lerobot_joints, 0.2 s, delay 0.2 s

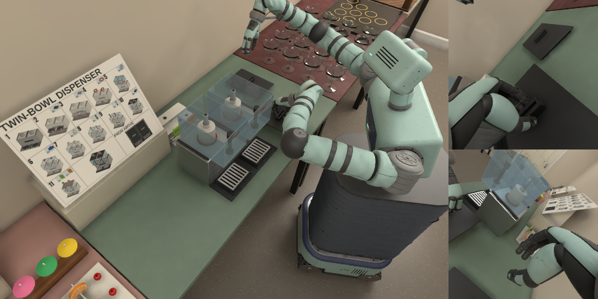R joints 85 71 -29 72 141 -115 3, 602 -320 1041, 0 0 -100, 49 87 0, 27, tips 12 20 104, 20 59 106, 5 59 105. L joints 112 22 -80 106 85 -94 117, 446 -140 871, 0 0 -100, -90 43 0, 13, tips 13 -25 104, 20 -51 105, 6 -51 105. Torso joints 136. Base. Camera 544 815 1807, 9 -62 -78, -99 -15 1
{"right_j1.pos": 85.1, "right_j2.pos": 70.6, "right_j3.pos": -28.6, "right_j4.pos": 72.0, "right_j5.pos": 141.4, "right_j6.pos": -114.7, "right_j7.pos": 2.8, "right_grip.pos": 33, "right_thumb_x.pos": 12.3, "right_thumb_y.pos": 19.6, "right_thumb_z.pos": 104.3, "right_index_x.pos": 20.4, "right_index_y.pos": 58.8, "right_index_z.pos": 105.5, "right_middle_x.pos": 5.1, "right_middle_y.pos": 59.4, "right_middle_z.pos": 105.0, "left_j1.pos": 111.9, "left_j2.pos": 21.9, "left_j3.pos": -80.3, "left_j4.pos": 105.9, "left_j5.pos": 85.0, "left_j6.pos": -94.3, "left_j7.pos": 116.6, "left_grip.pos": 16, "left_thumb_x.pos": 12.9, "left_thumb_y.pos": -25.5, "left_thumb_z.pos": 104.3, "left_index_x.pos": 20.5, "left_index_y.pos": -50.9, "left_index_z.pos": 104.9, "left_middle_x.pos": 6.2, "left_middle_y.pos": -51.0, "left_middle_z.pos": 105.5, "t1.pos": 136.1, "forward.pos": 0.0, "left.pos": 0.0, "turn_left.pos": 0.0}

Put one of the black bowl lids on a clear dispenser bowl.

{"right_j1.pos": 85.0, "right_j2.pos": 70.5, "right_j3.pos": -28.6, "right_j4.pos": 72.0, "right_j5.pos": 141.4, "right_j6.pos": -114.7, "right_j7.pos": 2.8, "right_grip.pos": 33, "right_thumb_x.pos": 12.5, "right_thumb_y.pos": 19.5, "right_thumb_z.pos": 104.4, "right_index_x.pos": 20.4, "right_index_y.pos": 58.5, "right_index_z.pos": 105.5, "right_middle_x.pos": 5.1, "right_middle_y.pos": 59.5, "right_middle_z.pos": 104.9, "left_j1.pos": 122.0, "left_j2.pos": 25.6, "left_j3.pos": -73.1, "left_j4.pos": 102.4, "left_j5.pos": 100.1, "left_j6.pos": -97.4, "left_j7.pos": 110.5, "left_grip.pos": 0, "left_thumb_x.pos": 14.0, "left_thumb_y.pos": -42.1, "left_thumb_z.pos": 98.6, "left_index_x.pos": 19.0, "left_index_y.pos": -43.1, "left_index_z.pos": 102.2, "left_middle_x.pos": 5.2, "left_middle_y.pos": -42.0, "left_middle_z.pos": 101.6, "t1.pos": 136.2, "forward.pos": -0.1, "left.pos": 0.0, "turn_left.pos": 0.0}
